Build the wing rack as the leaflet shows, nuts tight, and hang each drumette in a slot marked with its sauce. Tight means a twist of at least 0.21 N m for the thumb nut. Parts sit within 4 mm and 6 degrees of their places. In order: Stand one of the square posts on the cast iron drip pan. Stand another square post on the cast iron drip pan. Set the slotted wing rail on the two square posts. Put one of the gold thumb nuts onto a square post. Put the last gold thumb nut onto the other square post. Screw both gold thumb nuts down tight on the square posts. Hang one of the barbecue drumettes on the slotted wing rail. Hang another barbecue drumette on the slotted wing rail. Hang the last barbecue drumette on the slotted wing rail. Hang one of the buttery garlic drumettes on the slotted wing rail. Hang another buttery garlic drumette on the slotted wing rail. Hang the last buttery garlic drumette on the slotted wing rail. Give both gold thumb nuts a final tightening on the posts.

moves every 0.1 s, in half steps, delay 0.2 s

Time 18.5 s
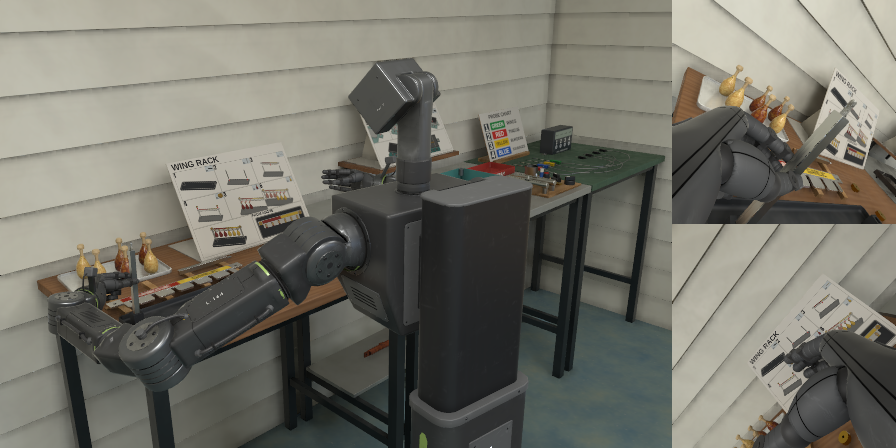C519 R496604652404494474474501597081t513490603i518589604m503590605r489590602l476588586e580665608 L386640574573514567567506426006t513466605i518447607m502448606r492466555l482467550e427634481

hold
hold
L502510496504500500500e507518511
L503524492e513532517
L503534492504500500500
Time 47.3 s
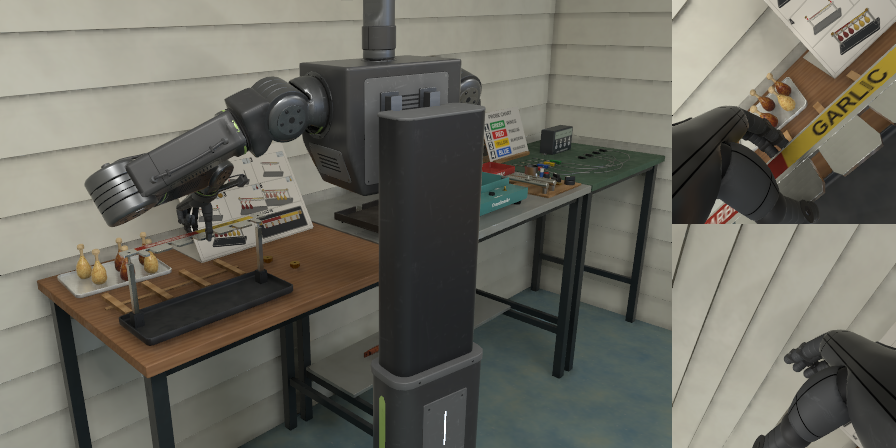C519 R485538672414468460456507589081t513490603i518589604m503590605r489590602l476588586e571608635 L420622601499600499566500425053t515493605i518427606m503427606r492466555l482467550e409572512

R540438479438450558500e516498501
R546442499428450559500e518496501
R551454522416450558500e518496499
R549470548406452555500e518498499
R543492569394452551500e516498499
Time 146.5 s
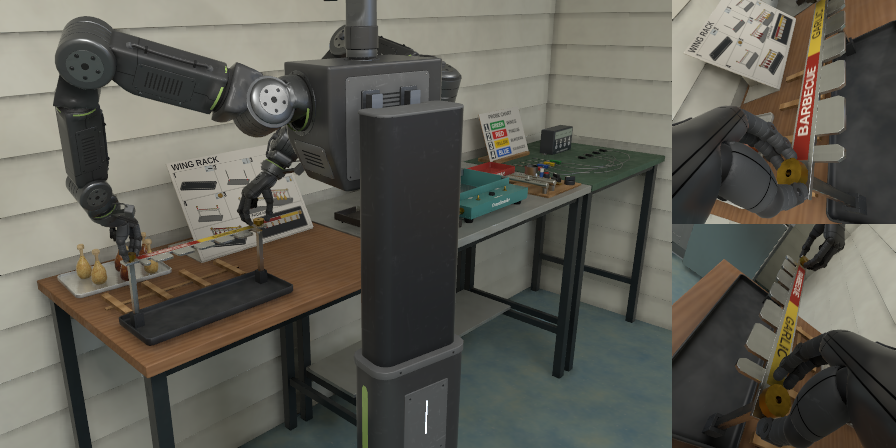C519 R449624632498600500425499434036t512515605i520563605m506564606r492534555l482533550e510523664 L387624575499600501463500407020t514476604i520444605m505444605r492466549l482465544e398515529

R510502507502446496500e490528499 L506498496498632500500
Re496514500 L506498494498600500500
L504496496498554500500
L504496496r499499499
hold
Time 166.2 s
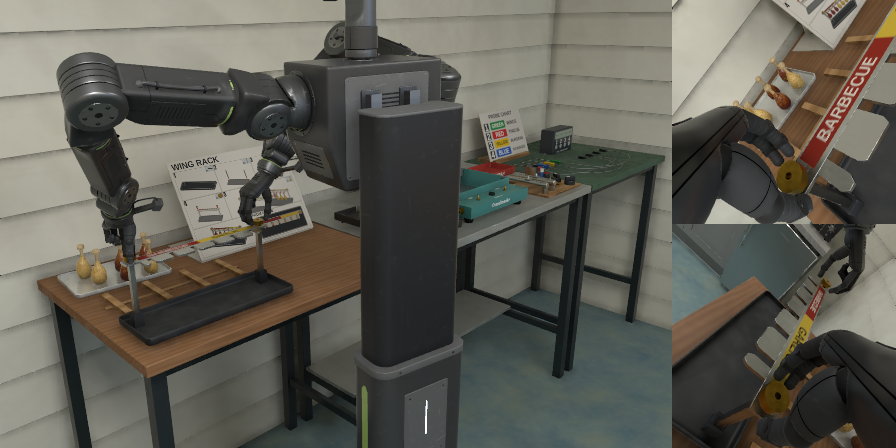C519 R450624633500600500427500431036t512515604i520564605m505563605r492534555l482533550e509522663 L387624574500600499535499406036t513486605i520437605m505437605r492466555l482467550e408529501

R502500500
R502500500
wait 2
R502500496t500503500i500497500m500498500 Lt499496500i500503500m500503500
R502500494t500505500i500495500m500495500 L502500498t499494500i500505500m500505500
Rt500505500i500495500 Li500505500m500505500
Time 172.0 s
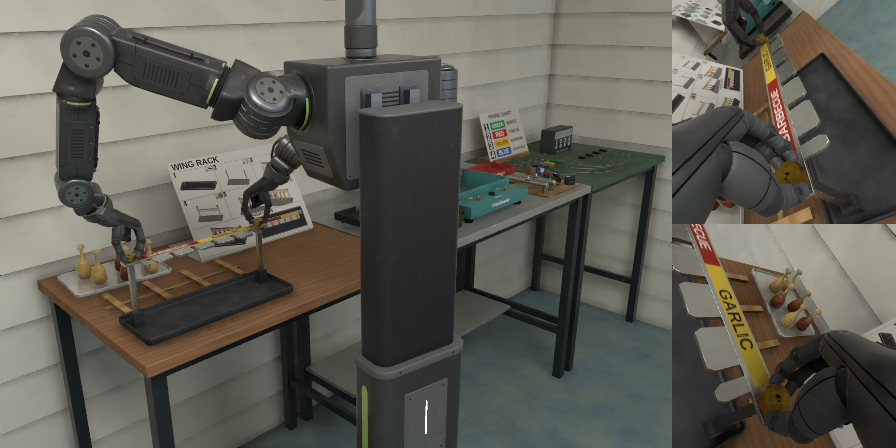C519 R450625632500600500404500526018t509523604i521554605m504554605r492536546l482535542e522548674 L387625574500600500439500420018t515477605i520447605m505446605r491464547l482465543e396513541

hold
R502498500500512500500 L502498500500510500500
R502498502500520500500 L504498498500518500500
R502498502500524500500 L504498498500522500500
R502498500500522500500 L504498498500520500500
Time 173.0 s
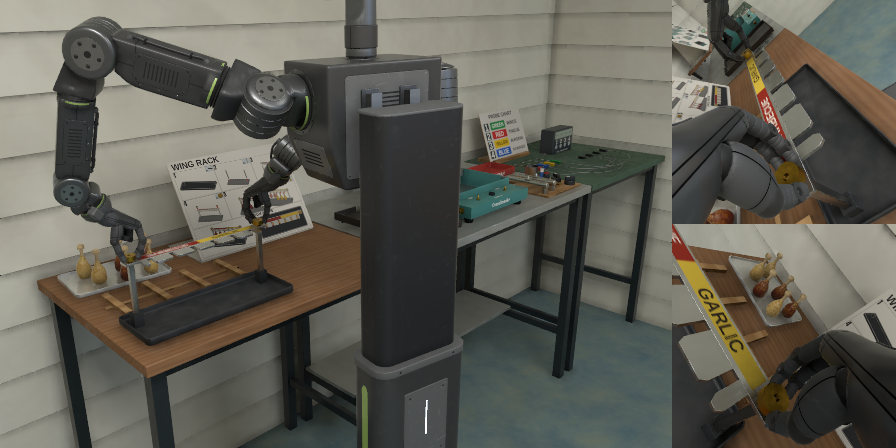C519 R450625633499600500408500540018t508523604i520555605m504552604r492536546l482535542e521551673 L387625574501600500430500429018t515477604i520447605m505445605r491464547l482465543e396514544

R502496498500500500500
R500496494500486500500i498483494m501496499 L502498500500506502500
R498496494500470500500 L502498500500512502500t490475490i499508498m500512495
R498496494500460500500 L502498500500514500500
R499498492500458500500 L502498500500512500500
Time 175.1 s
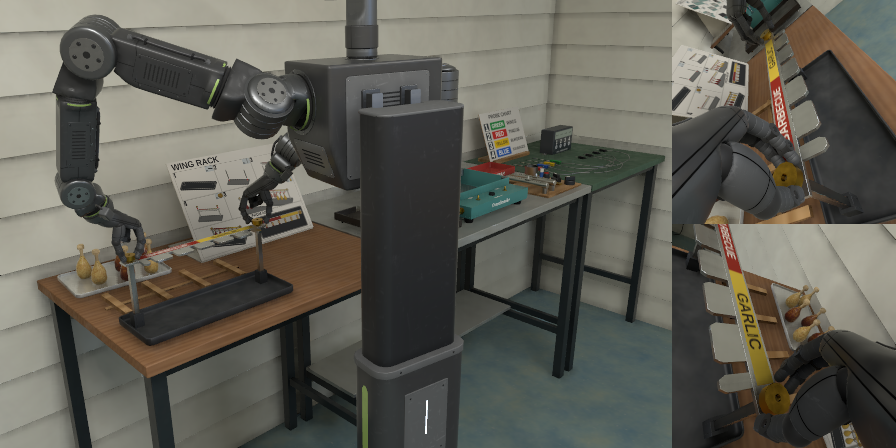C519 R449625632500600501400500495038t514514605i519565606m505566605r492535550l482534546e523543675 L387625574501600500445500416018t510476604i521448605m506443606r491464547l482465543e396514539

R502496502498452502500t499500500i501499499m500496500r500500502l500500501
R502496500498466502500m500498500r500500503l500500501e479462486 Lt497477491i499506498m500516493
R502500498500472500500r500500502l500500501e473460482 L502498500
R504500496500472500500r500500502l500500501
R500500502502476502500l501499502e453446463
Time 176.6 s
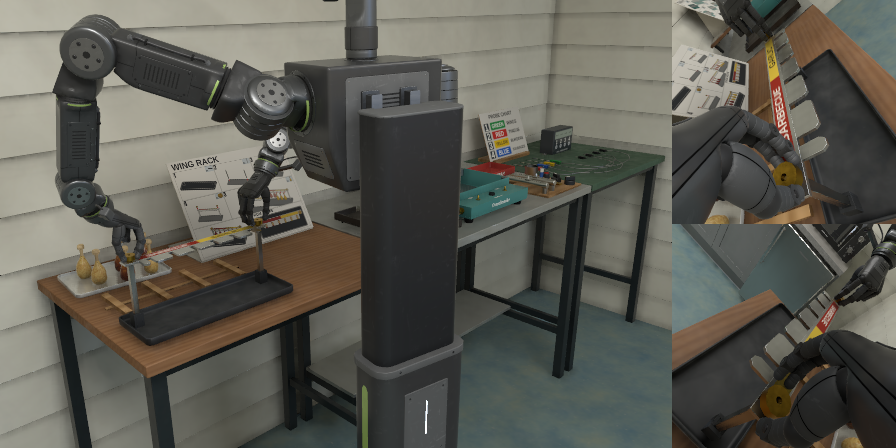C519 R449624632500600500438500421036t513515604i520564605m505564605r492534556l482533550e525549675 L387625574500600500445500416017t511476604i521449605m505444605r491464547l482465543e397513539

hold
hold
R502500500
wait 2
R502500500t500501500m500499500
Rt500505500i500496500m500495500 Lt501476491i498506498
hold
Rt500505500i500496500m500495500
Rt500504500i500496500m500495500
Rt500504500i500496500m500495500
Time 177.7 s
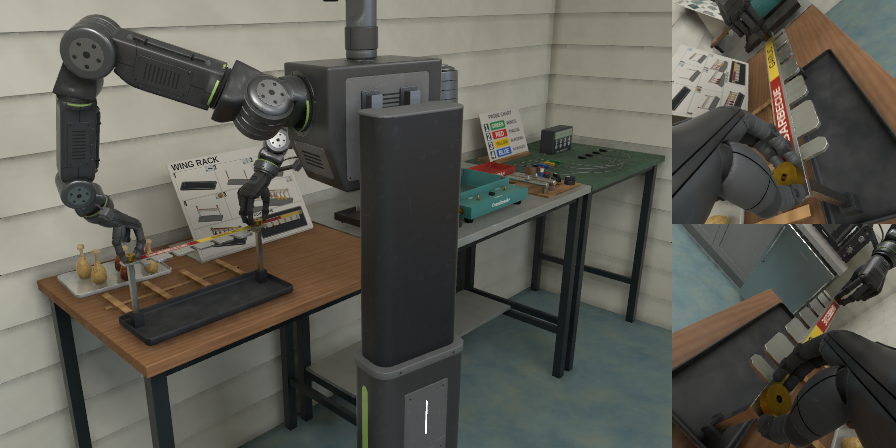C519 R449625632500600500438500421028t513519604i520560605m505559605r492534556l482533550e525550675 L387625574500600500445500416017t511476604i521448605m505444605r491464547l482465543e397513539

R502498500500502500500t500499500i500496500m500495500
Ri500496501m500501500
Rt500501499i499500500m500499499
R504500500t500511498i499497499m500494498r500500499l500500499
Rt501519495i499493497m500490496r500500497l500500498
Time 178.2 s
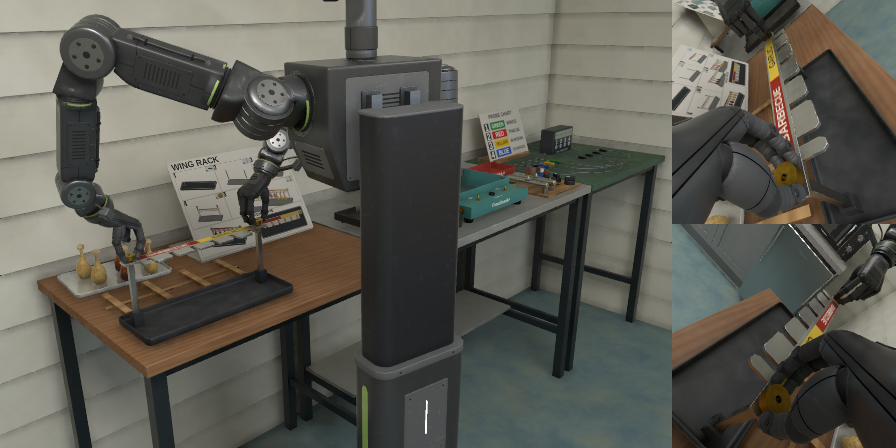C519 R449624632500600500438500422024t513519604i520556606m505557605r492534556l482533550e525549675 L387625574500600500445500416017t512476604i520448605m505444605r491464547l482465543e397513539

Rt501519495i499492498
R504498498500502500500i499492498m499490497l501500498 Lt502476491
Rt502517495r500500498l501500498
R504498498500504500500r500500498
R504500498500506500500m500491496r500500498l500500498
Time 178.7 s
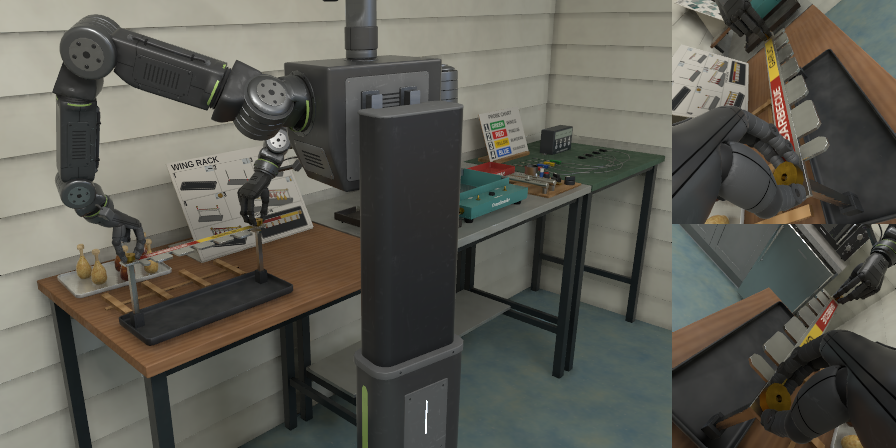C519 R449625632500600500437500422020t512522604i520555605m505555605r492534552l483533547e525549675 L387625574500600500445500416017t512476604i520448605m505444605r491464547l482465543e397513539

R504500498500516500500
R504500498500526500500r500500498l500500498e488460497
R504500498502534500500t503520494i499491498m500490496r500500498e484444495
R502498500502538500500t504517495i499493498r499500498l500501498e479446490
R504500500500538500500t506517495m499490496r499501498e479452488
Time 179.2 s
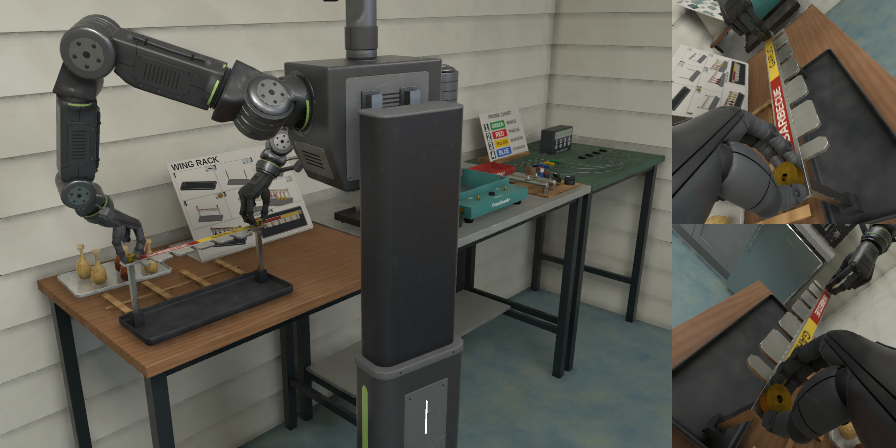C519 R449625632500600500427500432020t510523604i520554605m505555605r492534549l482533545e524543675 L387625574500600500445500416017t512476604i520448605m505444605r491464547l482465543e396513539

R504500498500538500500t507519495e488474493 Lt501483494i498503499m500512495r500500499
R504498498500536500500t509521493i498492497m499488495r500501499l500501499
R502498500500534502500t510523492i498491497m500487495r500501499
Rt512525491i498491497m500486494 Lt500483495
R502498500500512502500r500501499
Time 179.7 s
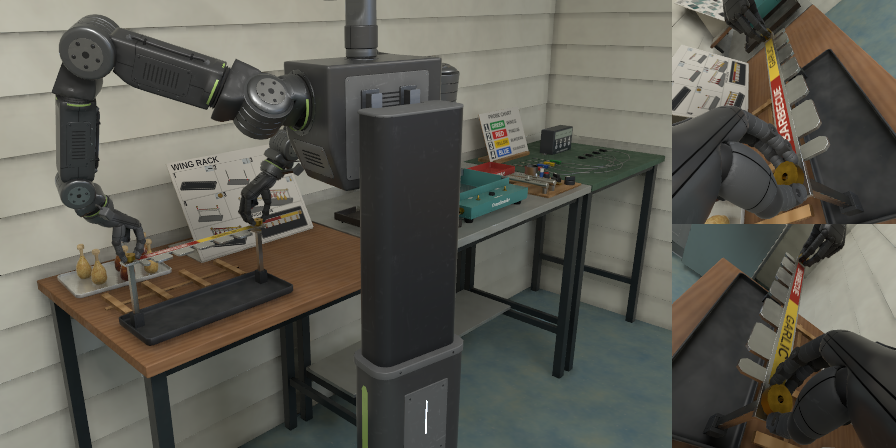C519 R449625632500600500410500457019t507523604i520553605m506556605r492535547l482535543e523539675 L387625574500600500445500416018t513476604i519447605m506444605r491464547l482465543e396513539

Rt512525491m498485493
Rt507524491r500501500
hold
R502498502500498500500
R502500502500486500500e490488495
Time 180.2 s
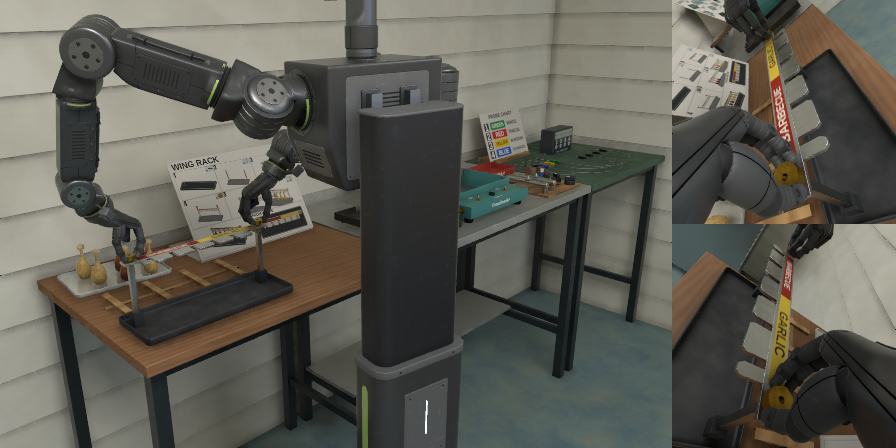C519 R450625632500600500409500459018t513524604i520553605m505556605r492536547l482535543e525542675 L387625574500600500445500416018t513477604i519447605m506444605r491464547l482465543e396513539

R502500502500472500500e486484493 Le500500502
R502498502500462500500e492500497 Le500502500
R502498502500460500500
R502498502500472500500
R502498500t501522491i498490497m500486494
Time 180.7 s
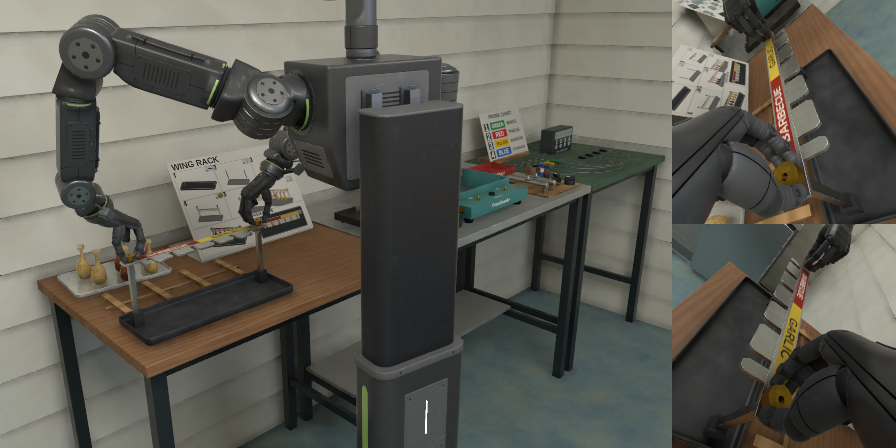C519 R449625632500600500421501439017t517524604i520554605m504555605r492536547l482535543e524541675 L387625574500600500445500416018t513477604i519447605m506444605r491464547l482465543e396513539

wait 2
Rt498522492
L502498500t500487496i500503499m500509496
L500498502t500495499i500501500m500503499
L498500506t500501500i500499500m500499500
Rt497519493i499492497m501488495 L498500504500498500500t500501500m500499500
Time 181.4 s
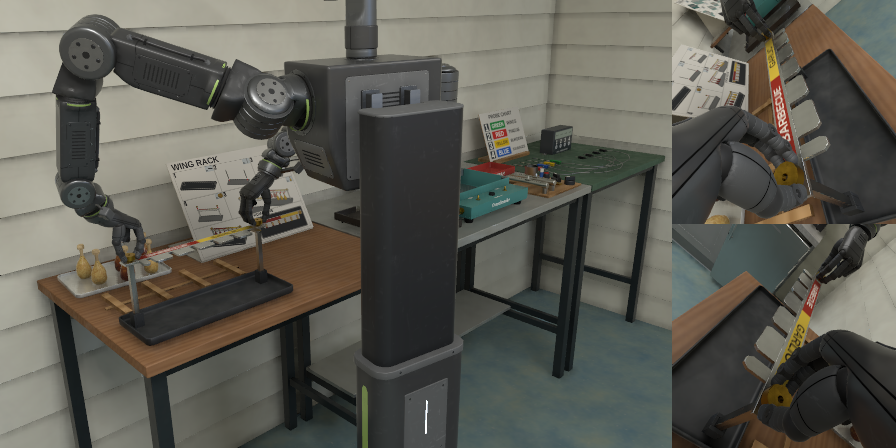C519 R449625632500600500423500436018t517524604i519554605m504555605r492536547l482535543e524543675 L387625574500600500445500416019t513477605i520447605m506444605r491464547l482465543e396514539

Rt496515495i500494498m501490496 Lt499501500i499498500m500498500
L502500502500496500500t499502500i500498500m500497500
Rt495517494 L502498500500492500500t499505500i500494500m500495500r500501501l500501501
Rt495519493i499492498m500488495 L504498500500484500500t499507499i500492500m500495500l500500502
Rt496522492i498491497m500487494 L504498498500472500500i500494500r500500504l500501503
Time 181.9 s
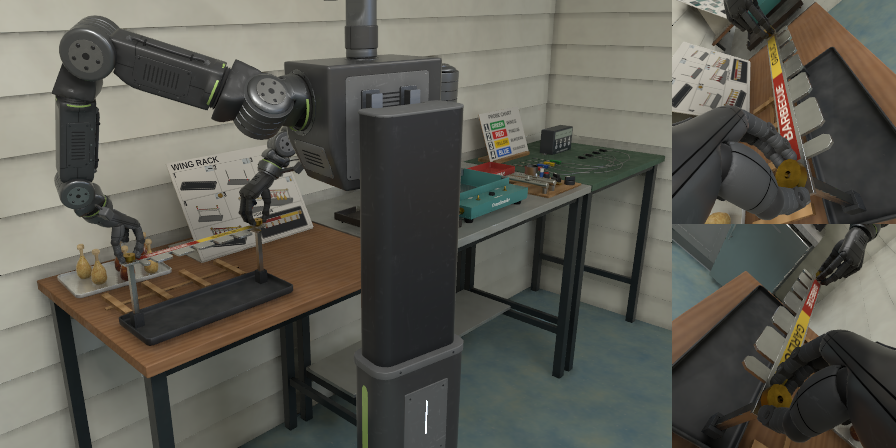C519 R449625632500600500423500437018t516524604i520554605m505555605r492536547l482535543e524543675 L386625575500600500449500414030t513482605i520441605m506439605r491465547l481465543e396514539

Rt496523491 L502498500500450502500t500502500r500501503l501503504
R504498498500498500500 L502498500500434502500r500501506l501502504
Rt495523491 L504498498500448500500t500499500l500500502
Lt500499500r500500504l500500502
R502498500 L504498500500492500500m499500500
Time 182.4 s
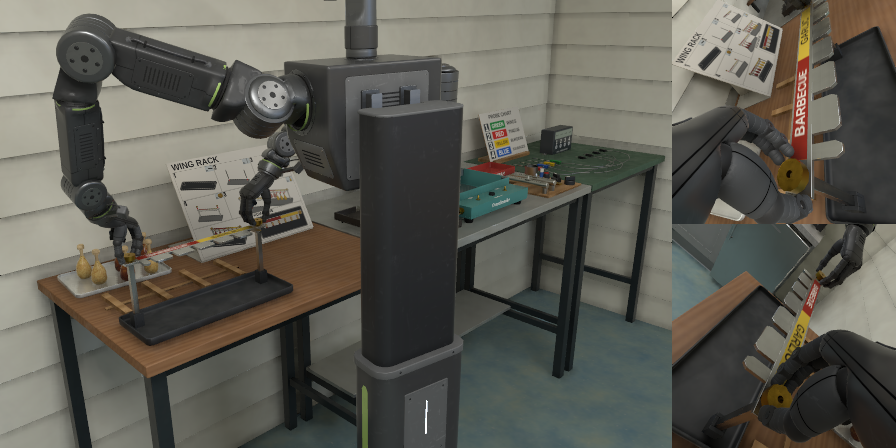C519 R450625632500600500423500436018t515524604i519554605m505555605r492536547l482535543e524543675 L386625575500600500483500402036t513486604i520437605m506436605r492466554l482467548e398514528

hold
Ll501500501
Rt494523491 Lt500497500i500502500m500503500
Lt500495500i500504500m500505500
Li500504500m500505500
Lt500496500i500504500m500505500
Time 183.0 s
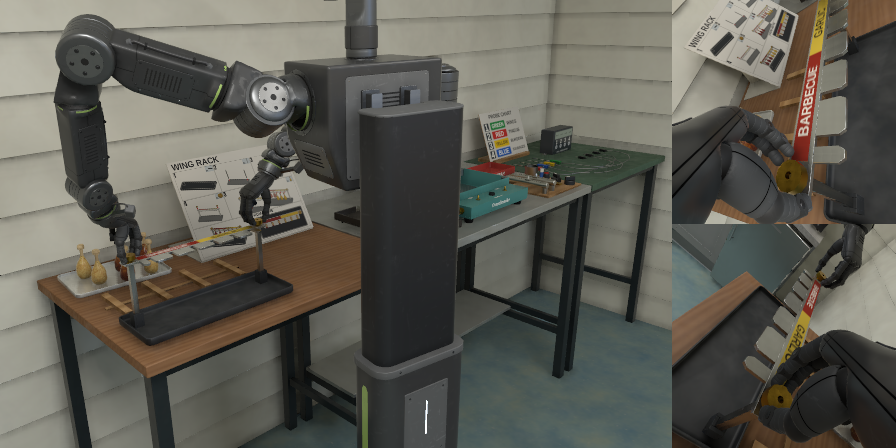C519 R449625632500600500423500436018t515524604i519554605m505555605r492536547l482535543e524543675 L386625575500600500484500401033t513484604i520438605m505438605r492466555l482467550e399514527

Lt500496500i500504500m500505500
Lt500496500i500504500m500505500
Rt493523491i500492498 L504498500500502500500t500501500i500504500m500503500
Li500504500m500500499
Lt500494499i500501500m500503499
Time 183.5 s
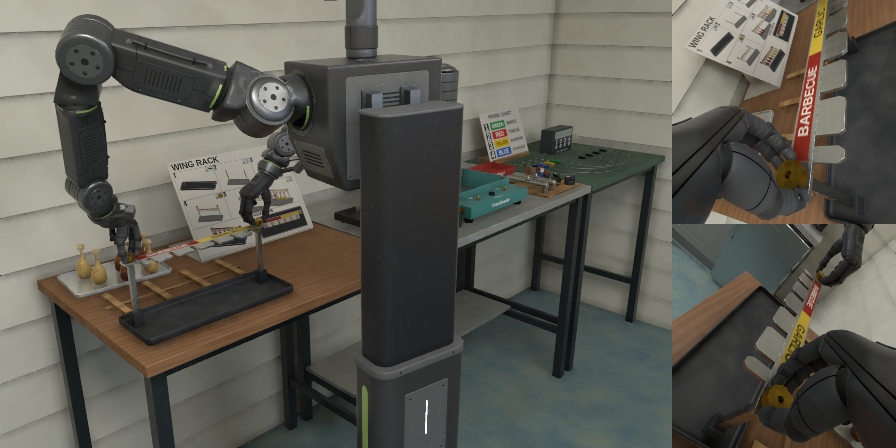C519 R449625632500600500423500436018t515524604i520554605m505555605r492536547l482535543e524543675 L386625575500600500484500401023t513480605i520444605m505445606r492466556l482467550e399514527

Lt501483496i500504498m500507497r500500498l500500499
Lt502479494i499507498m500509497l500500498
Lm500509497r500500497
Li499508498l501500498
Rt492523491 L504498500500502500500t502479494i499509497m500510496r500500498l501499498
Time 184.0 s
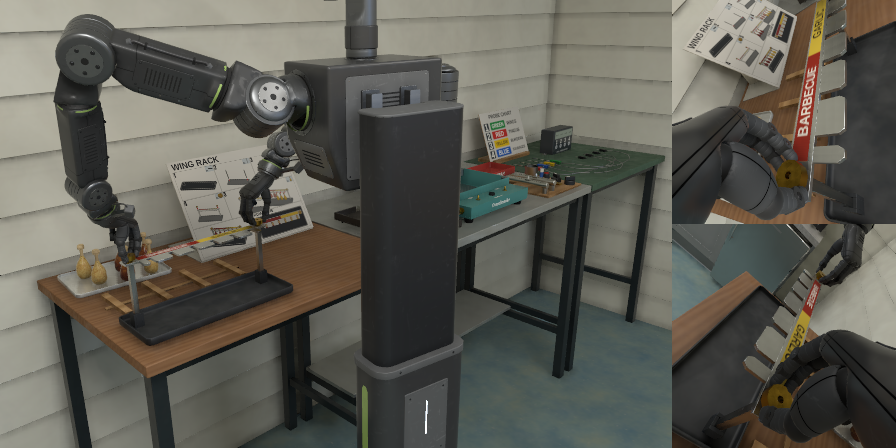C519 R449625632500600500423501436018t515524604i520554605m505555605r492536547l482535543e524543675 L386625575500600500483500401020t513478604i520445605m505446605r492466553l482467548e399514527

L504498498t502477492i499510496m500511495r500500498
L504498498500504500500t503474491i498511497m499512495r500500498l500500498
L504498498500506500500i498511497r500500498l500500498
L506498498500516500500r500500498
L506498498500526500500t502479493i498510497m501511496r500500498l500500498
L506498498500534500500t501483495i499508498m501509497r500499498l500499498
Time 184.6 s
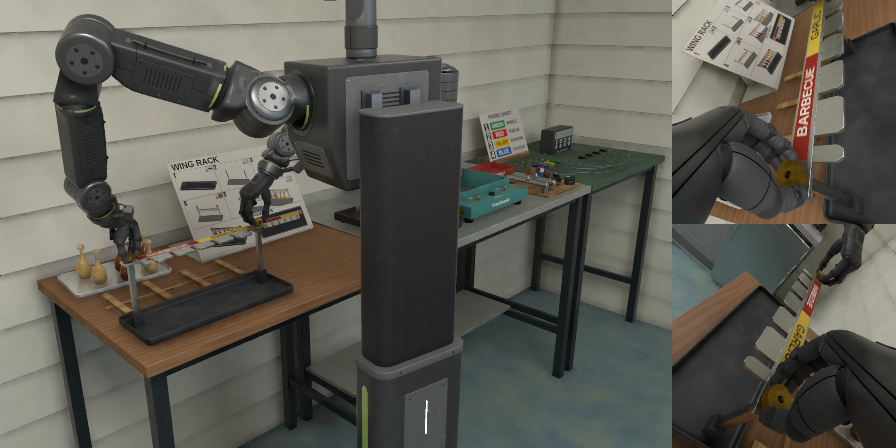C519 R449625632500600500423500436018t515524604i520554605m505555605r492536547l482535543e524543675 L386625575500600500479500402019t513478605i520445605m504446605r492466550l482467545e398514529

Rt491523491 L506498498500538500500t501480493i499509497m501510496e491498543
L504498498500540500500t500477492i499510497m500512495r500499499
L504498498500538500500t500480493i499507497m500511495l500499500
L504498498500536500500t498483495i499506498m500510496r500499499
L504498498500532500500t497482494
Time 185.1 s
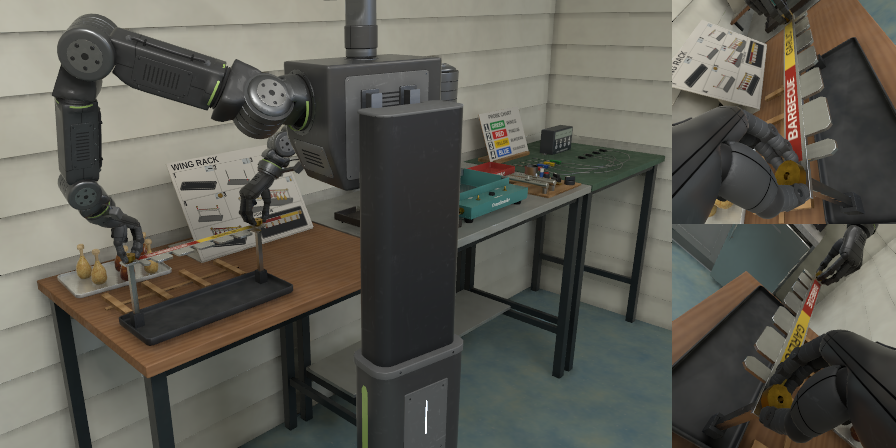C519 R449625632500600500423500436018t514524604i520554605m505555605r492536547l482535543e524543675 L387625574500600500455500411018t515477604i520447605m505446606r492465548l482466543e396514537

L504498498500522502500t497480493i499507498m500511496
Lt497477492i499509497m500512495
Lt496476491m500513494
hold
Lt495477491i498509497
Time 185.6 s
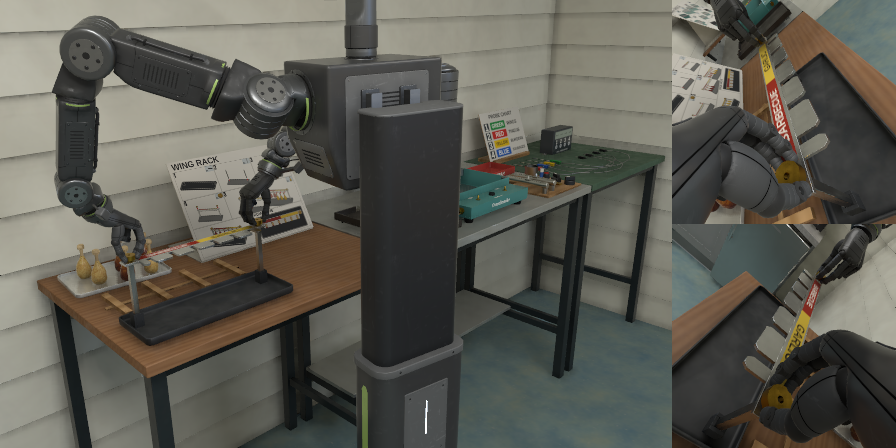C519 R449625632500600500423501436018t514523604i520554605m505555605r492536547l482535543e524543675 L387625574500600500440500420017t517476604i520447605m505446605r492464547l482465543e396514540

hold
L504498498500508500500
L506498498500516500500
L506498498500518500500t494477491
L504498498500516500500
L504498498500512500500
Lt492477491
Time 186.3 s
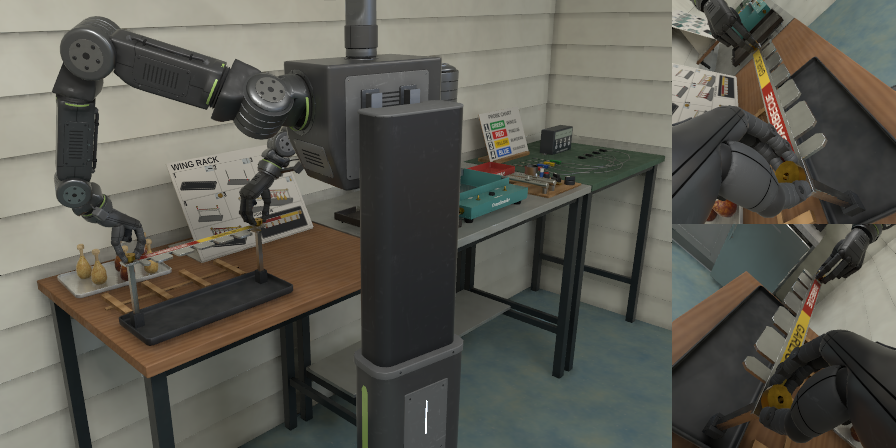C519 R449625632500600500423501436018t514523604i520554605m505555605r492536547l482535543e524543675 L387625574500600500433500426017t517476604i519447605m504446605r492464547l482465543e396514542

hold
hold
L504498498500486500500
L504498500500470500500t491477491
L504498498500460500500
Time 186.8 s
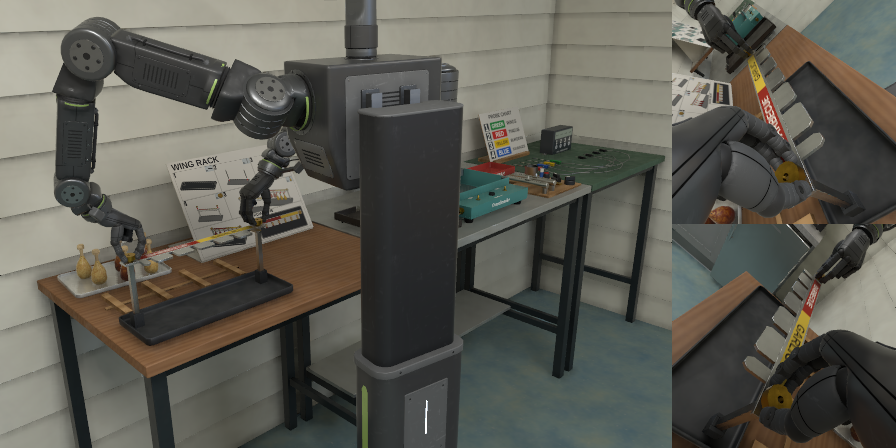C519 R449625632500600500423500436018t514523604i520554605m505555605r492536547l482535543e524543675 L387625574500600500432500427017t517476604i519447605m504446605r492464547l482465543e396514542

L504498498500460500500
L502498500500472500500
hold
hold
hold
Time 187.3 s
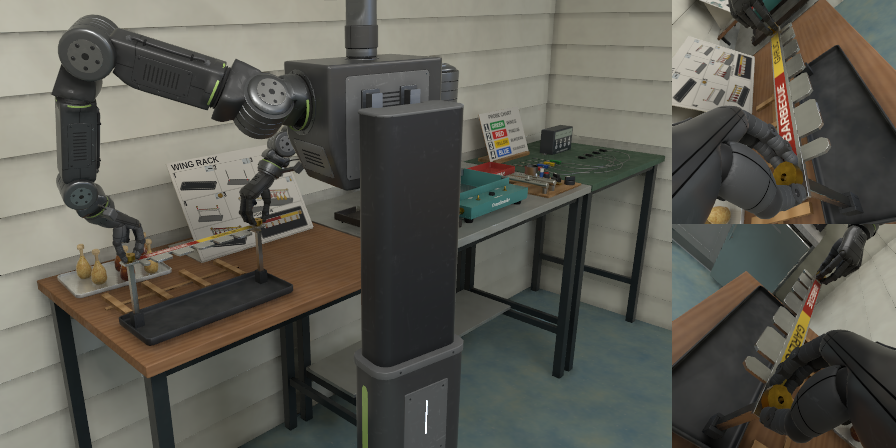C519 R449625632500600500423500436018t514523604i520554605m505555605r492536547l482535543e524543675 L387625574500600500453500412017t511476604i519448604m505444606r492464547l482465543e397514536

Rt495512496i499497499m500493497 Lt498488496i500504499m500508497
Rt500499500i500499500m500499500 Lt500499500i499500500m500501500
Ri500501500m500501500 Lt500501500i500499500m500499500
Rt499499500i500501500m500502500 Lt499501500i500498500m500498500
Rt499499500i500502500m500502500 Lt499501500i500498500m500498500
Rt499498500i500503500m500503500 Lt499502500i500497500m500497500
Rt498491500i500508500m500508500r500498502l500500502 Lt500509500i500491501m500493500r500500501l500501502
Rt498485500i500513500m500512500r500497503l500499502 Lt500514500i500485501m500488500r500502505l501502503
Rt498489500r500499505l500498505 Lt501511499i500488500r500501504l500502504
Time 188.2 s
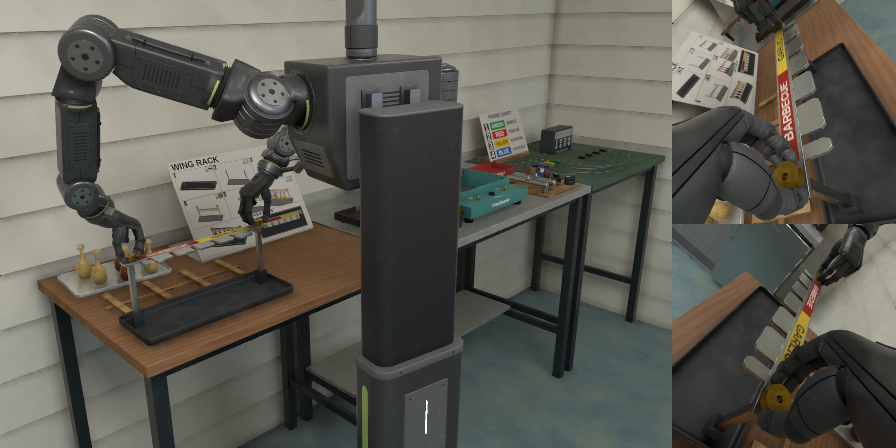C519 R449624632500600500423500436029t514518605i521559605m505561605r492536547l482535543e524543675 L387625574500600500453500412029t512482605i519442605m505439606r492464547l482465543e397514536

Rt499495500r500500504l500499503 Lt501506500
Ri499503500r500500503 Lt501501500r500500502
Rl501500501 Ll501500501
Rr500500502 Lm501500499l501500501
Rl500500501 L504496500r500500502l500500501
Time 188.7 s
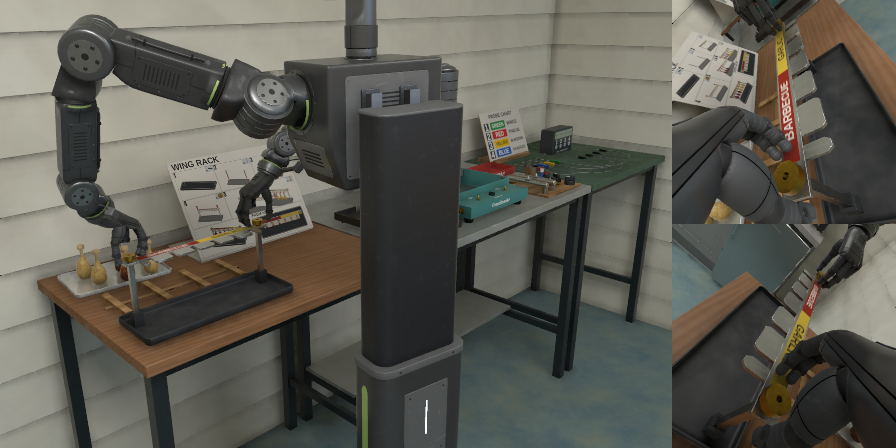C519 R449624632500600500423500436050t512508605i520571605m505570605r492534553l482533548e524543675 L387625574500600500453500412050t513492604i519430605m505429606r492466553l482467548e397514536

R504496498r500500502l500500501 Ll500500502
R504490498l500500501
R506472502500502502500l500500501 L502484498r500500501
R510444507l500500501 L502462498
R526434526504508506500 L504448498r500501501e519456513
R550446554507516511500 L506448500e519458515
